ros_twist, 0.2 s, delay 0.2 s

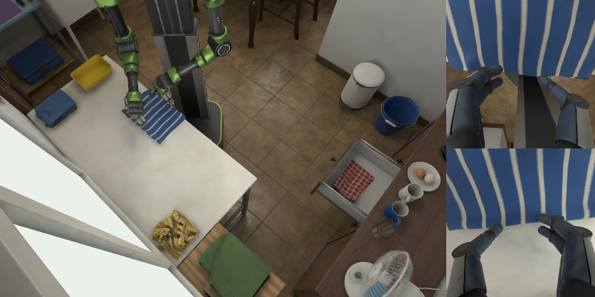R 329 -218 306, -3 2 -100, 67 75 0, 58, tips 0 -39 145, 12 37 146, -12 37 146. L 176 -89 306, 5 -2 -100, -66 -75 -2, 58, tips 0 38 145, 12 -37 146, -12 -37 146. Base. Camera 1210 333 1827, -42 -4 -91, -2 100 -3

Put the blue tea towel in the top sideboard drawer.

right_twist: {linear: {x: 0.000, y: 0.005, z: -0.039}, angular: {x: 0.00, y: 0.00, z: 0.00}}
right_gripper: {position: 0.059}
right_thumb: {thumb_x: 0.000, thumb_y: 0.000, thumb_z: 0.000}
right_index: {index_x: 0.000, index_y: 0.000, index_z: 0.000}
right_middle: {middle_x: 0.000, middle_y: 0.000, middle_z: 0.000}
left_twist: {linear: {x: 0.008, y: -0.007, z: -0.042}, angular: {x: 0.00, y: 0.00, z: 0.00}}
left_gripper: {position: 0.059}
left_thumb: {thumb_x: 0.000, thumb_y: 0.000, thumb_z: 0.000}
left_index: {index_x: 0.000, index_y: 0.000, index_z: 0.000}
left_middle: {middle_x: 0.000, middle_y: 0.000, middle_z: 0.000}
cmd_vel: {linear: {x: 0.000, y: 0.000}, angular: {z: 0.00}}
